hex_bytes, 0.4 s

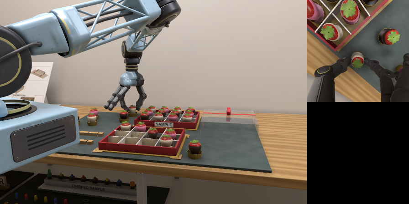R -110 296 1298, -2 100 -2, -86 -3 -51, 34, tips 0 -31 176, 30 124 157, 0 26 179, -30 121 161. Camera 353, 0 21 98, 100 2 0

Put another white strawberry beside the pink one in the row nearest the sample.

80A8057EB800800800E3A8008317EA80077E85D8007A97EA80078586A
